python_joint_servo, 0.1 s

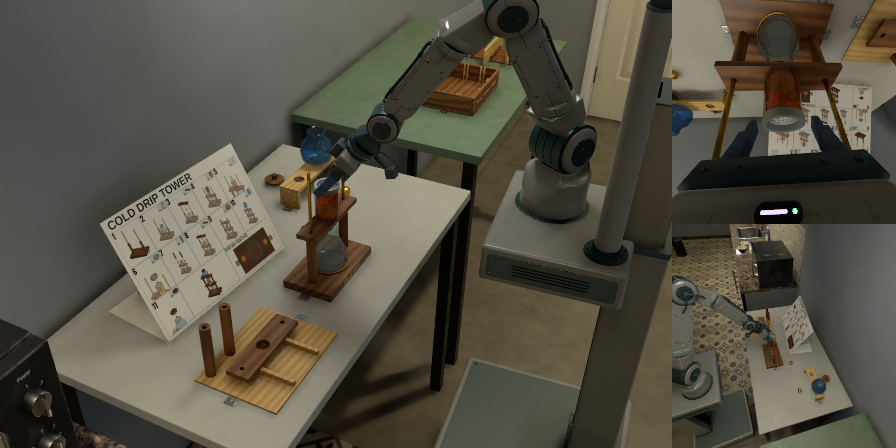R joints -55 25 -34 127 20 -4 5, 546 175 252, 61 3 -79, -4 100 0, 76. Torso joints 597. Base. Camera -68 1550 1167, 33 -76 -56, -92 -39 -1
arm.servo_j([-0.966, 0.435, -0.601, 2.224, 0.350, -0.065, 0.086])
arm.gripper.move(0.076)
torso.move(0.597)
base.move(0.000, 0.000, 0.000)

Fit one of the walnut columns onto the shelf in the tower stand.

arm.servo_j([-0.984, 0.427, -0.619, 2.229, 0.353, -0.060, 0.084])
